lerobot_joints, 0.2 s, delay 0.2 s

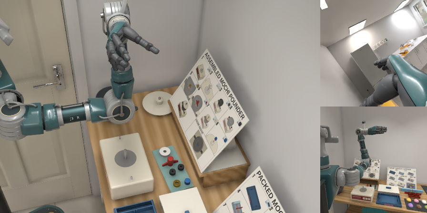R joints 85 18 -11 95 -94 -99 69, 384 -427 767, 24 -96 -16, -91 -28 31, 96, tips 15 -12 123, 21 106 124, 4 106 125, -13 107 122, -28 104 102. Torso joints 799. Base. Camera -43 -1171 1449, 39 58 -71, 85 -53 3
{"j1.pos": 85.4, "j2.pos": 18.2, "j3.pos": -11.2, "j4.pos": 94.9, "j5.pos": -93.8, "j6.pos": -99.3, "j7.pos": 68.8, "grip.pos": 100, "thumb_x.pos": 14.9, "thumb_y.pos": -12.0, "thumb_z.pos": 123.1, "index_x.pos": 21.1, "index_y.pos": 105.6, "index_z.pos": 124.2, "middle_x.pos": 3.9, "middle_y.pos": 106.3, "middle_z.pos": 125.3, "ring_x.pos": -12.6, "ring_y.pos": 106.7, "ring_z.pos": 121.6, "little_x.pos": -28.1, "little_y.pos": 104.4, "little_z.pos": 102.2, "t1.pos": 799.1, "forward.pos": 0.0, "left.pos": 0.0, "turn_left.pos": 0.0}

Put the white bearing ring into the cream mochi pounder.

{"j1.pos": 85.4, "j2.pos": 18.1, "j3.pos": -11.3, "j4.pos": 95.0, "j5.pos": -93.9, "j6.pos": -99.4, "j7.pos": 68.6, "grip.pos": 77, "thumb_x.pos": 14.9, "thumb_y.pos": -12.0, "thumb_z.pos": 123.1, "index_x.pos": 15.6, "index_y.pos": 105.6, "index_z.pos": 124.2, "middle_x.pos": 6.0, "middle_y.pos": 45.8, "middle_z.pos": 89.7, "ring_x.pos": -10.5, "ring_y.pos": 44.2, "ring_z.pos": 95.9, "little_x.pos": -23.0, "little_y.pos": 54.8, "little_z.pos": 102.5, "t1.pos": 799.1, "forward.pos": 0.1, "left.pos": -0.2, "turn_left.pos": 0.0}
